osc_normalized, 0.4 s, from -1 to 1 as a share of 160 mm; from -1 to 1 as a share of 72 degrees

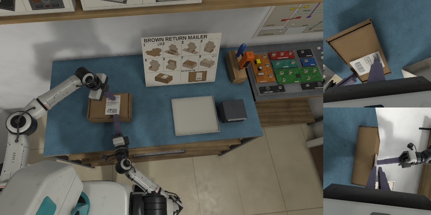R 467 -44 97, 97 21 -14, 14 0 99, 9. L 582 -19 92, 1 -26 -96, 97 -23 7, 0. Base. Camera 123 -264 1141, 35 -2 -94, -3 -100 1

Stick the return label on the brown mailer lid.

[0.076, -0.578, 0.163, 0.015, 0.049, -0.123, 0.86, -0.209, 0.000, 0.050, 0.000, 0.000, 0.000, 0.98, 0.000, 0.000, 0.000]
